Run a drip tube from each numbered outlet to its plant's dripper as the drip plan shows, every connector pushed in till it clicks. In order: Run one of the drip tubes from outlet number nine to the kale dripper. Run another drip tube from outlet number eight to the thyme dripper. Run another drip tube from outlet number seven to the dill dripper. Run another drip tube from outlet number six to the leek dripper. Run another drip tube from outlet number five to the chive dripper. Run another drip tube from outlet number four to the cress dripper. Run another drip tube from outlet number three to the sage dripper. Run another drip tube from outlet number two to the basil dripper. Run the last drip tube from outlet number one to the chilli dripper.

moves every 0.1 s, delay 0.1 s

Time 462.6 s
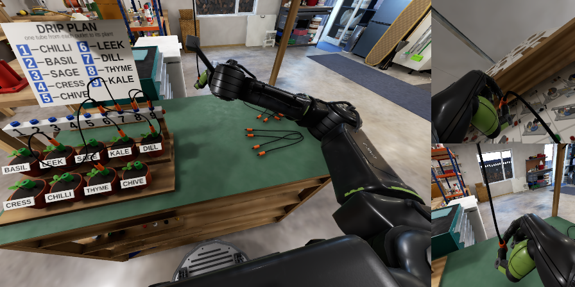C548 R487560374439562550546476586001t518534606i518557608m507544568r490540560l479540555e575562319 L468442386480501598500600499003t519467607i518443608m507455562r490457556l478458551e439500280

Lt499493497 B454516501
Rm500500497l500501498 B448518501
R499499498 B447518501
Ri502491495m500501498r500501499l500501499 B452516501
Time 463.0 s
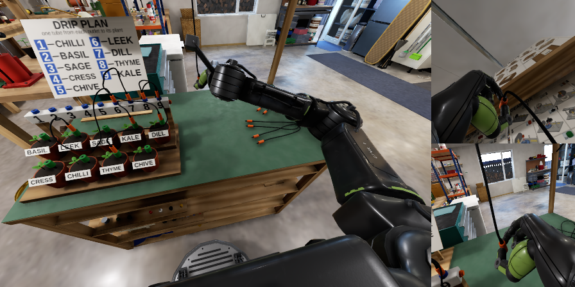C548 R487559373439561550546476585001t518534606i518557609m507544565r490541557l478541552e576561320 L467440385480500598500600500003t518467607i518443608m507455562r490457556l478458551e438500280

B463513501
B476508501
Rr499502499 B490504501
hold
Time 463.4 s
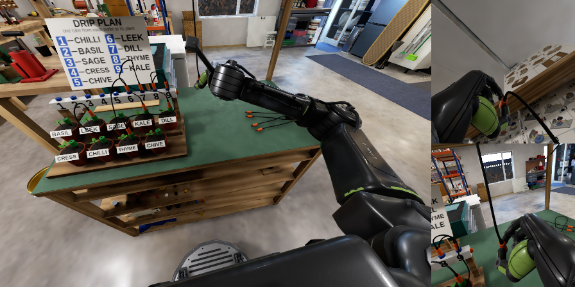C548 R487559376439561550546476585002t518534606i519556609m507545563r490541556l478542551e576562322 L468441387480500598500600500003t518467607i518443608m507455562r490457556l478458551e440501284

hold
hold
hold
hold
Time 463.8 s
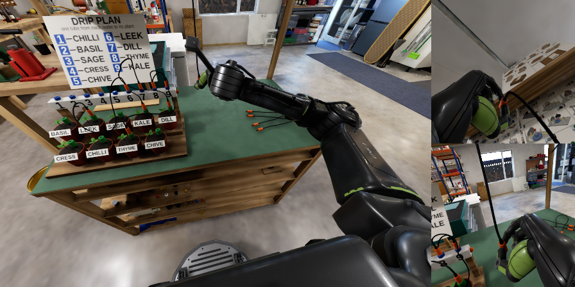C548 R487560375439562550546476586002t518534606i519556609m507545563r489543556l478542551e576562319 L468442387480501598500600499003t518467607i518443608m507455562r490457556l478458551e440501281

hold
hold
hold
hold
